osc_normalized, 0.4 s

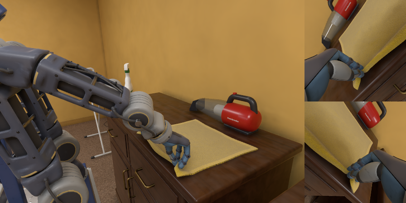R 511 -229 28, 3 0 -100, 100 -2 3, 0, tips 11 35 104, 18 44 106, 3 44 105, -11 38 102. L 514 2 29, 2 0 -100, -100 2 -2, 0, tips 12 -34 105, 19 -43 106, 3 -42 105, -11 -38 102. Camera 253 -606 348, 43 86 -28, 89 -46 -5

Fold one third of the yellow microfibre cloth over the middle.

[0.064, 0.001, 0.113, 0.008, 0.089, 0.000, 1.00, 0.000, 0.000, 0.000, 0.000, 0.000, 0.000, 0.000, 0.000, 0.000, 0.000, 0.000, 0.000, 0.067, 0.004, 0.110, -0.003, 0.073, -0.008, 1.00, 0.000, 0.000, 0.000, 0.000, 0.000, 0.000, 0.000, 0.000, 0.000, 0.000, 0.000, 0.000]
